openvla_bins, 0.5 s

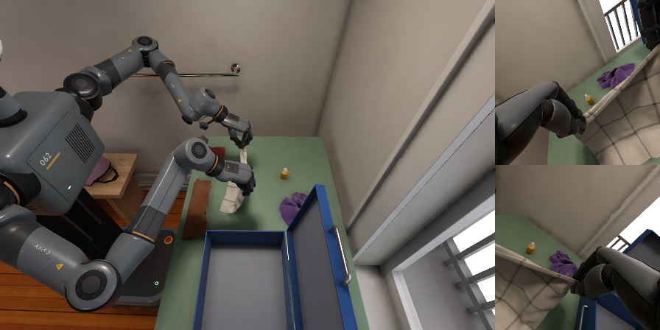R -10 67 779, 16 61 78, 99 -8 -14, 0, tips 16 40 124, 24 52 125, 6 50 126, -13 48 121. L -18 -77 931, 15 71 69, -99 7 14, 0, tips 15 -37 124, 23 -44 123, 6 -51 125, -13 -47 121. Base. Camera 825, -2 -65 -76

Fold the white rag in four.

160 136 135 128 137 120 0 128 128 128 128 128 128 128 128 128 128 128 128 160 137 137 128 139 119 0 128 128 128 128 128 128 128 128 128 128 128 128 128 128 128
